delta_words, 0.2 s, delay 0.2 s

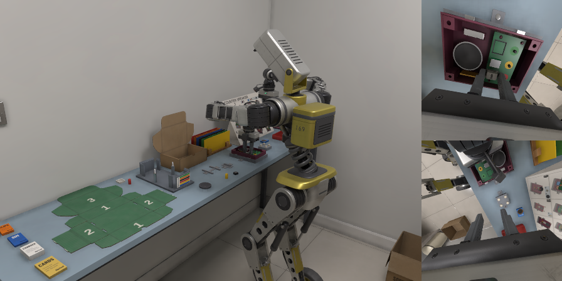R 325 475 1933, 0 100 0, -64 0 77, 39. L 211 685 1838, 0 100 0, 78 0 -62, 29. Base. Camera 727, 0 32 95, 100 0 0

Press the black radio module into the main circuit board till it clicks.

R down 1 near 1 L left 20 up 33 near 12 ccw 4 B500500500
